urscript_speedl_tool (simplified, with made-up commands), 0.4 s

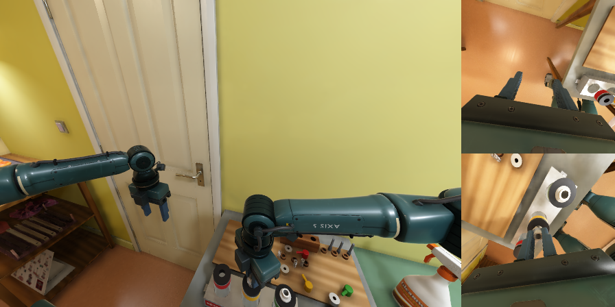R 56 443 221, 0 100 -1, 45 -1 -90, 16. L -247 398 379, 0 100 0, 95 0 -31, 62. Base. Camera 588, 0 42 91, 100 0 0

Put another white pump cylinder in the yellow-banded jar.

right: speedl(in_tool([0.000, 0.000, 0.030, 0.00, 0.00, 0.00]), a=5)
right: rq_move(232)
left: speedl(in_tool([0.000, 0.000, 0.000, 0.00, 0.00, 0.00]), a=5)
left: rq_move(110)
set_base([0.000, 0.000, 0.000])
